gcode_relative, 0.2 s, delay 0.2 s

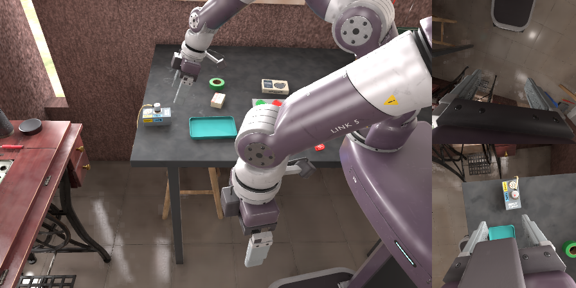R 466 -537 132, 33 -1 -94, -6 -100 -1, 76. L 414 -19 182, 0 0 -100, 0 100 0, 94. Camera 547 244 660, -19 -70 -69, -98 21 5

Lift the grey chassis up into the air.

T1 G91 G1 X17.1 Y-8.8 Z-18.9 A-0.1 B-1.1 C-0.2 S76.0
